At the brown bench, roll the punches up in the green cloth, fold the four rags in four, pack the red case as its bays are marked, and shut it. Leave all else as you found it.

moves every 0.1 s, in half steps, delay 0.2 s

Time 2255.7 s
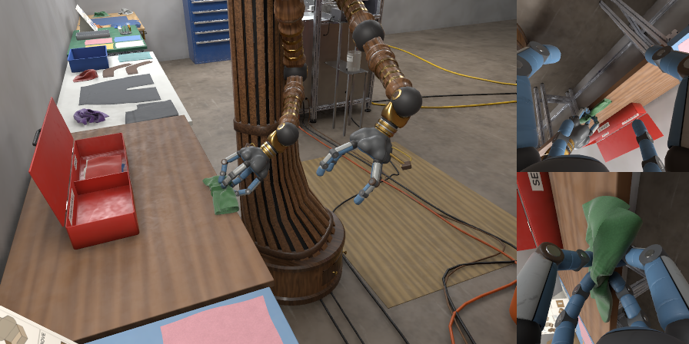C531 R465681536422555471561559447030t500474676i525501675m501524675r476499675e535615656 L558651490443581485529502404159t500589679i590500679m500410679r410500679e593570603

R500500504495500507500r496500502
R501500503495500507500t500499501i503500502m499504502
R501500503497500507500t500499501i503500502
Rr499500501
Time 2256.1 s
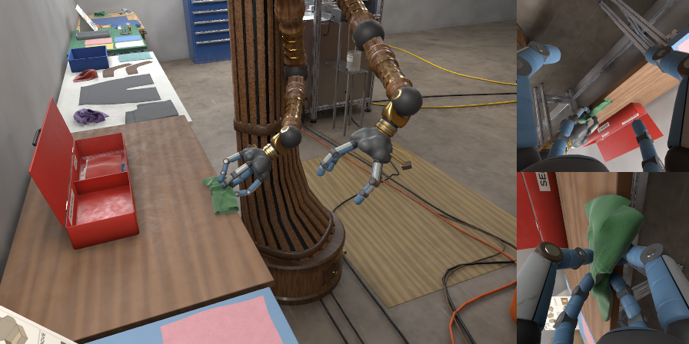C531 R466681536419550470558561445036t500470678i527500677m501526676r471500677e536615656 L558651490443581485529502404159t500589679i590500679m500410679r410500679e593570603

Rt500497501i506500502m499507502r496500501
Rm499508502
Rt500498500i507500502m499508502
Rm499507502
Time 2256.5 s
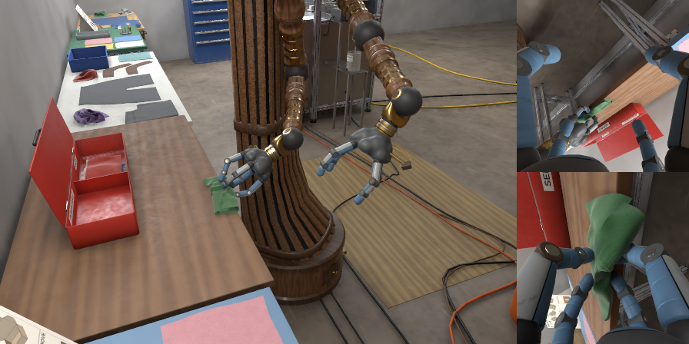C531 R466681536418548470556562445041t500468679i530500678m500529677r469500678e536615656 L558651490443581485529502404159t500589679i590500679m500410679r410500679e593570603

Ri503499501m499505502
hold
Ri500499500
Ri498499499
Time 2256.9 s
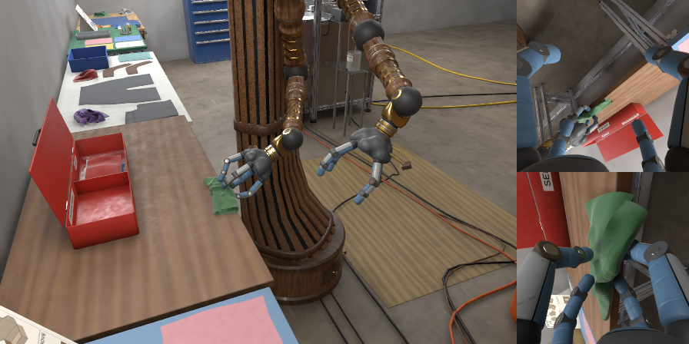C531 R466681536418548470556562445049t500467679i536501680m500536679r467500679e536615656 L558651490443581485529502404159t500589679i590500679m500410679r410500679e593570603

Rm499500500
Ri497499499
Ri497499499m499499500
Ri496499499m499498500
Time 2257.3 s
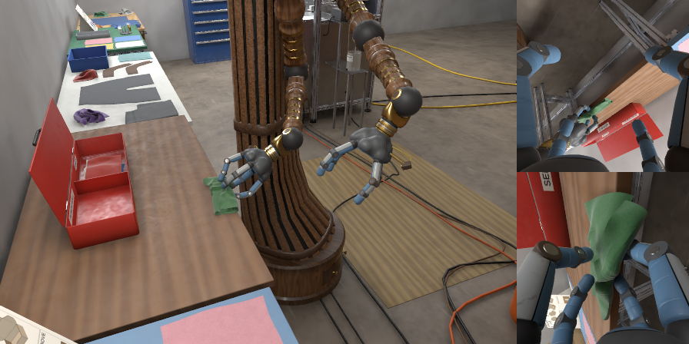C531 R466681536418548470556562445049t500467679i536500679m500536679r467500679e536615656 L558651490443581485529502404159t500589679i590500679m500410679r410500679e593570603

hold
Ri496499499m499498500
Rm499497499
hold
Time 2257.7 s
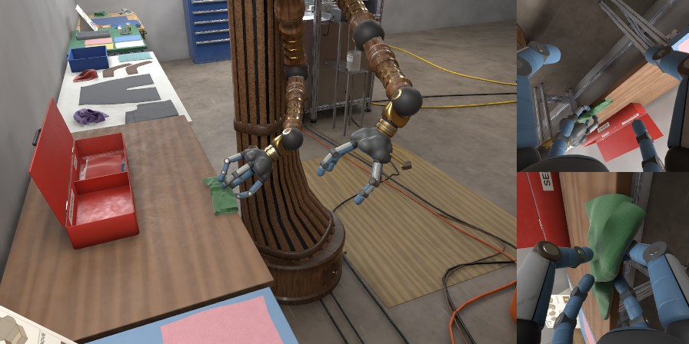C531 R466681536418548470556562445049t500467679i534500679m500535680r467500679e536615656 L558651490443581485529502404159t500589679i590500679m500410679r410500679e593570603

Rm498497499
Rt500504500i494499500m499493499r504500500
Rt500505500i495500500
Rt500505500i494500499m500493499r504500500
Rt500505500i493500499m500493499r505500500
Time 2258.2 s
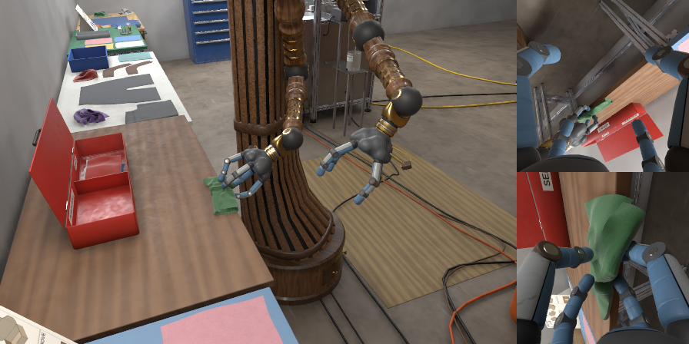C531 R466681536418548470556562445047t500468679i533500679m500535679r468500679e536615656 L558651490443581485529502404159t500589679i590500679m500410679r410500679e593570603

Rt500505500i493500499
Rt500505500i493500499m500493499r505500500
Rt500505500i492500499m499493499r505500500
Rt500505500i491499498m499493499r505500500
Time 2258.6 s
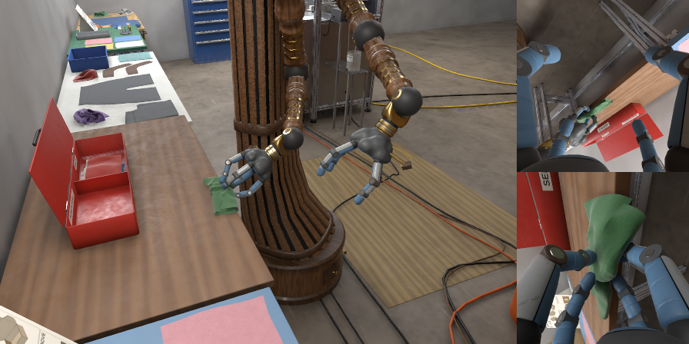C531 R467681536418548470556562445036t500475679i530500680m501530680r473500679e536615656 L558651490443581485529502404159t500589679i590500679m500410679r410500679e593570603

Rt500505500i491499498m499492499r505500500
Rt500505500i490499498m499491499r506500500
Rt500506499i495499497m499491498r506500499
R489498500t500508499m499490498r507500500
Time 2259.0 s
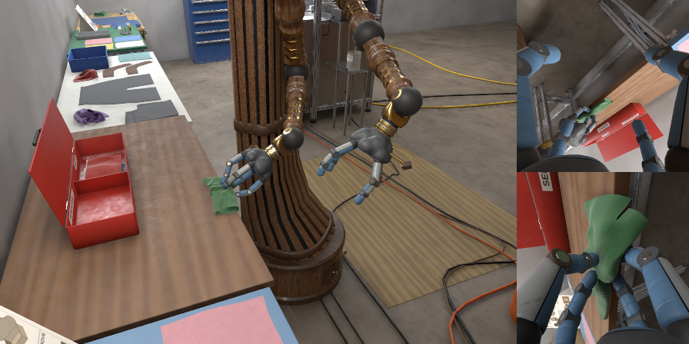C531 R467681536418548470557562445028t500480680i528501681m501528681r478500679e536615656 L558651490443581485529502404159t500589679i590500679m500410679r410500679e593570603

Rt500502498i495498497m498489497r507501499
Ri495498498r507501499
Rt500501498i495497498m498493497r509501498
Rt500504498i493498497m497491496r506501497
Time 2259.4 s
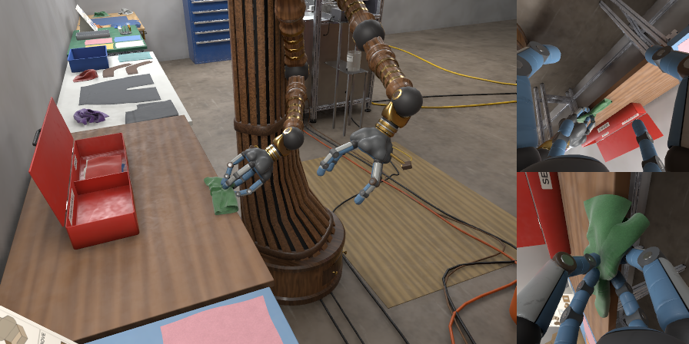C531 R467681536418549469557561446024t500482681i528503681m502526682r482499681e536615656 L558651490443581485529502404159t500589679i590500679m500410679r410500679e593570603

Rt500512494i481498491m497478489r518502489
Rt500519489i470498483m497467481r529502480
Rt500522486i464497478m497461475r533503476
Rm495463476
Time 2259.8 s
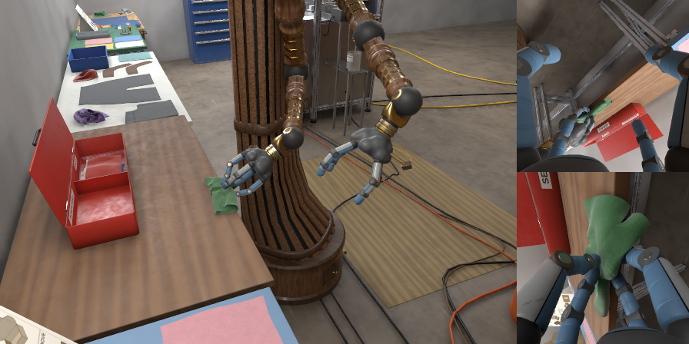C531 R467681536418549469557561446023t500483679i528503680m503525681r485497680e536615657 L558651490443581485529502404159t500589679i590500679m500410679r410500679e593570603

Ri469493480
Rt500518489i478494486m495474483r530502479
Ri482497488
Rm497477484
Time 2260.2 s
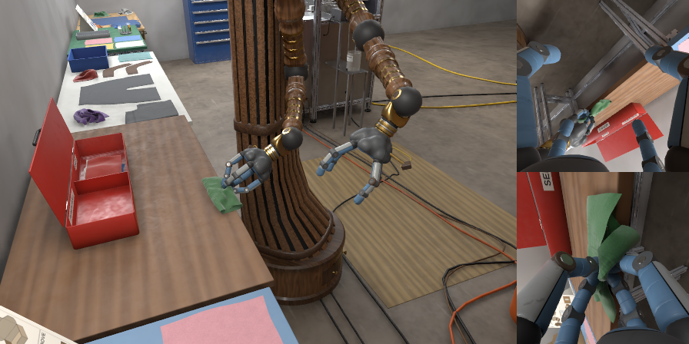C531 R466681536418548470556562445004t500488676i513503673m503511675r488499678e535615656 L557651490443581485529502404159t500589679i590500679m500410679r410500679e593570602

hold
hold
hold
hold
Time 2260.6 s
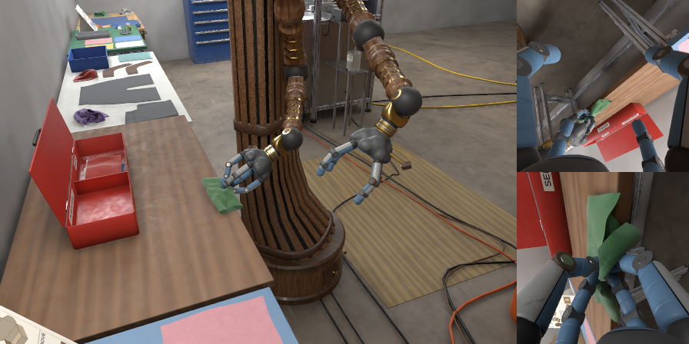C531 R466681536417548470556562445004t500488677i513502673m503512675r488499678e536615656 L558651490443581485529502404159t500589679i590500679m500410679r410500679e593570603

R501502503
R503504503
R505504504i481498487
R507504505
R507506505
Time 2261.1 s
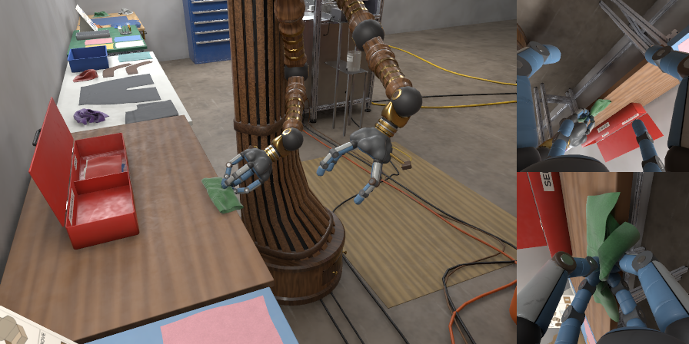C531 R466681536417547470556562445004t500488677i513502673m503512675r488499678e536615656 L558651490443581485529502404159t500589679i590500679m500410679r410500679e593570603

R506506507
R504506506
R505504504
R507504505
